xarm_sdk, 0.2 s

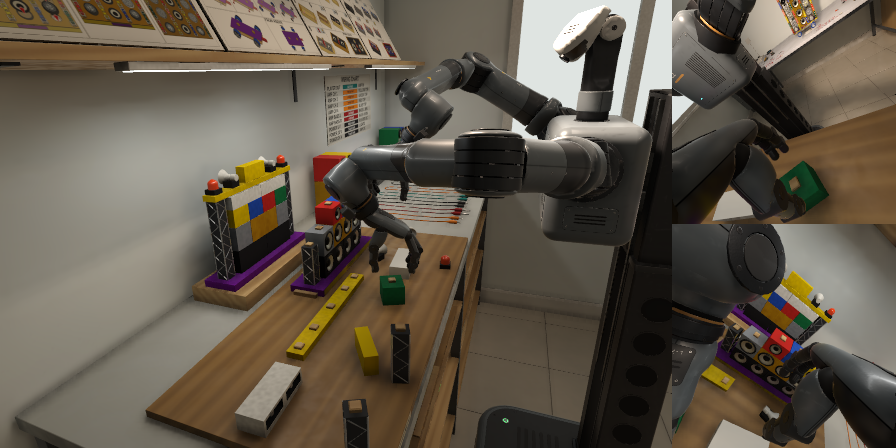R 480 126 228, 0 0 -100, 100 -5 0, 63, tips 17 7 124, 27 86 125, 6 87 125, -16 87 121. L 425 265 103, 1 0 -100, 92 40 1, 63, tips 17 -7 124, 27 -86 125, 6 -86 125, -16 -86 121. Base. Camera 197 1074 508, 39 -86 -34, -92 -39 -5
right.set_servo_cartesian([479.7, 125.5, 228.1, 180.0, -0.1, 86.9])
right.set_gripper_position(561)
right.move_thumb(16.7, 6.6, 123.9)
right.move_index(27.2, 86.3, 124.8)
right.move_middle(5.6, 86.7, 124.7)
right.move_ring(-16.2, 86.6, 120.8)
left.set_servo_cartesian([425.2, 265.5, 103.3, 179.5, 0.1, 113.3])
left.set_gripper_position(557)
left.move_thumb(16.7, -6.8, 123.8)
left.move_index(27.2, -86.3, 124.8)
left.move_middle(5.6, -86.2, 124.7)
left.move_ring(-16.1, -86.3, 121.0)
base.move(0.0, 0.0, 0.0)

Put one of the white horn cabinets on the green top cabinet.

right.set_servo_cartesian([480.0, 125.6, 227.8, 180.0, -0.1, 86.9])
right.set_gripper_position(564)
right.move_thumb(16.8, 6.4, 123.9)
right.move_index(27.5, 86.8, 124.8)
right.move_middle(5.6, 86.2, 124.7)
right.move_ring(-16.4, 86.8, 120.9)
left.set_servo_cartesian([425.6, 265.6, 109.5, 179.7, 0.0, 113.3])
left.set_gripper_position(560)
left.move_thumb(16.8, -6.0, 123.8)
left.move_index(27.4, -86.5, 124.8)
left.move_middle(5.6, -86.4, 124.7)
left.move_ring(-16.4, -86.3, 121.0)
